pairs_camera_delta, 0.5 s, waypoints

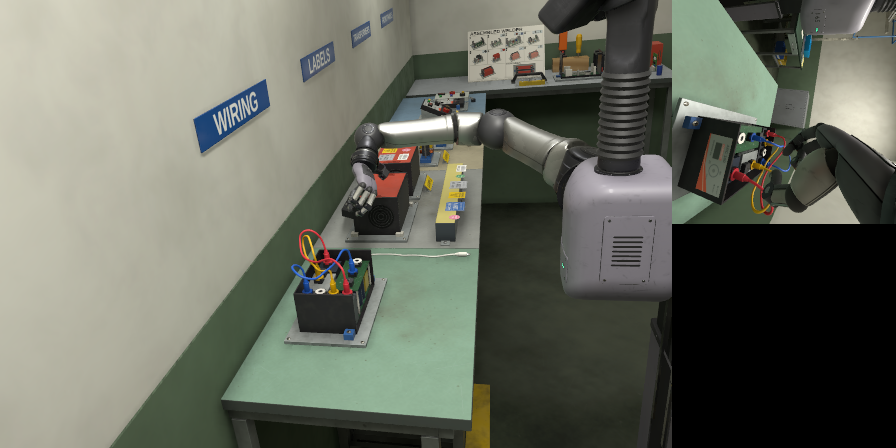R 36 -21 1270, -50 86 4, 38 26 -89, 13, tips 14 22 91, 14 58 91, 5 36 62, -9 34 55. Base. Camera 1523, -12 -91 -40

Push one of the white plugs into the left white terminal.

position x=+112 y=-10 z=+39 rotation rx=+13.3 ry=+22.2 rz=-22.2 grip=-1 thumb thumb_x=+0 thumb_y=+0 thumb_z=+0 index index_x=+0 index_y=+0 index_z=+0 middle middle_x=+0 middle_y=+0 middle_z=+0 ring ring_x=+0 ring_y=+0 ring_z=+0 | base forward=+0 left=+0 turn_left=+0.0
